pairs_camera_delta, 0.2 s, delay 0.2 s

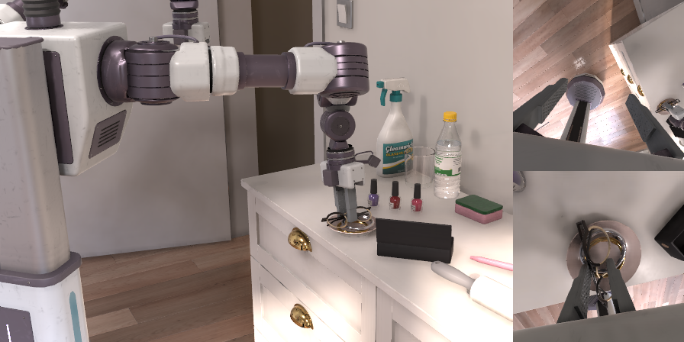R 210 115 1659, 13 97 20, 51 11 -85, 26. L -169 -235 1827, 4 94 33, 94 8 -33, 104. Camera 690, -4 -94 -33

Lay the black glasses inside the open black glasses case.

R: position x=-1 y=-6 z=-3 rotation rx=+0.4 ry=-0.1 rz=+0.3 grip=-5 | L: position x=+0 y=+0 z=+0 rotation rx=+0.0 ry=+0.0 rz=-0.1
